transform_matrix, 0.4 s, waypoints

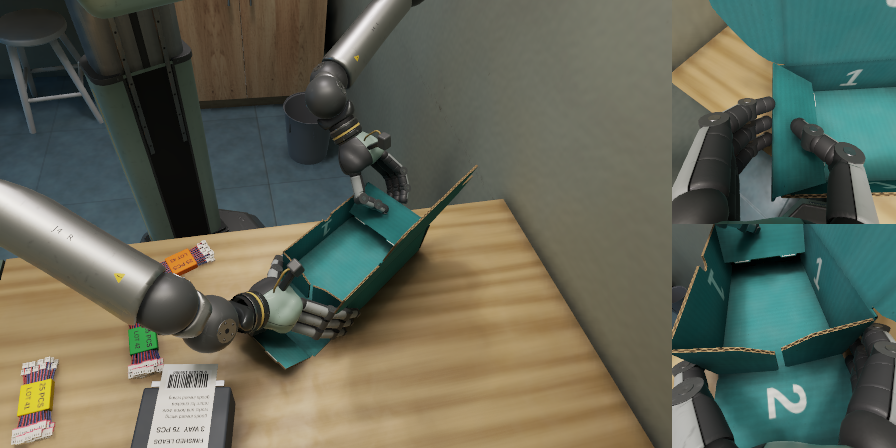R 573 -4 828, -3 84 -54, 100 5 2, 126, tips 0 -90 134, 23 80 143, 0 78 144, -23 78 143. L 520 212 877, 75 14 -64, 8 -99 -12, 19, tips 0 16 143, 23 -18 146, 0 -20 146, -23 -18 146. Base. Camera 868 -277 1515, -44 45 -77, 63 77 9
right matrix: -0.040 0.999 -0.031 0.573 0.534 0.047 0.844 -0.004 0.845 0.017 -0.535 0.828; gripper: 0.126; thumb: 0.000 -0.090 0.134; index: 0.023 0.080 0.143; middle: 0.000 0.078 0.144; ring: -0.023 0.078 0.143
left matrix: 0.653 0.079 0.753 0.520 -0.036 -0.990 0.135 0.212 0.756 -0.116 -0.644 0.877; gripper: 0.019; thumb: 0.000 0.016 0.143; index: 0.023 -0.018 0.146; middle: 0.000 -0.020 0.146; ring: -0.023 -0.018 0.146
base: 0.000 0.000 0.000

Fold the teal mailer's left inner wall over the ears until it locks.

right matrix: -0.033 0.999 -0.043 0.571 0.537 0.054 0.842 -0.005 0.843 0.005 -0.538 0.824; thumb: 0.000 -0.075 0.142; index: 0.023 0.068 0.147; middle: 0.000 0.066 0.148; ring: -0.023 0.071 0.146
left matrix: 0.661 -0.011 0.751 0.533 -0.161 -0.979 0.127 0.218 0.733 -0.205 -0.648 0.872; gripper: 0.004; thumb: 0.000 0.015 0.143; index: 0.023 -0.016 0.145; middle: 0.000 -0.016 0.146; ring: -0.023 -0.016 0.145
